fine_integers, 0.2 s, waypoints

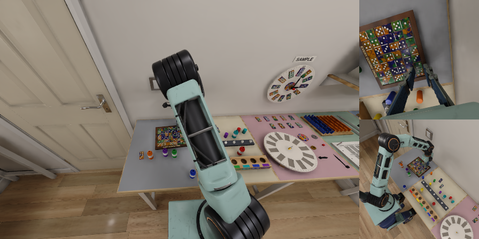R 557 109 887, -1 0 -100, 100 7 -1, 29. Base. Head -3 45. Camera 1 131 1500, 71 -4 -71, -5 -100 0
55699,10927,88693,-21318,-22956,73,2865,0,0,0,-528,7848

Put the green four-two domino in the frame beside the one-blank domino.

55699,10921,88693,-21318,-22961,70,3846,2,0,0,-525,7849
